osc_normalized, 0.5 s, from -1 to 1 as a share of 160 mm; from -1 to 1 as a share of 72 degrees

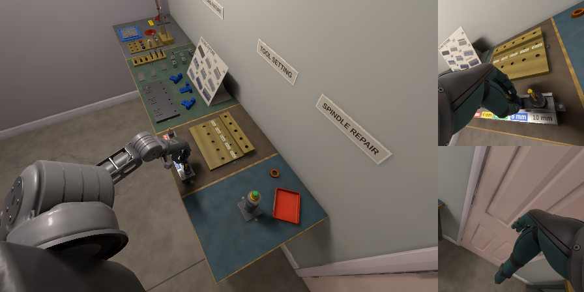R 344 -400 484, 0 0 -100, 100 0 0, 96, tips 15 -12 123, 21 106 124, 4 106 125, -13 107 122. L 245 510 69, -1 0 -100, -89 -45 1, 19, tips 16 -30 124, 24 -64 125, 6 -63 125, -10 -40 61. Base. Head 63 56. Camera 192 64 783, 25 50 -83, 89 -45 0

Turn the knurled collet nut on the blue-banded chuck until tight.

[0.000, 0.000, 0.000, 0.000, 0.000, 0.000, -1.00, 0.000, 0.000, 0.000, 0.000, 0.000, 0.000, 0.000, 0.000, 0.000, 0.000, 0.000, 0.000, 0.000, -0.002, -0.006, 0.000, 0.004, -0.658, 0.92, -0.004, -0.020, -0.009, -0.006, 0.008, -0.002, -0.006, 0.008, -0.002, 0.000, -0.007, -0.017, 0.000, 0.000, 0.000, 0.000, 0.000]
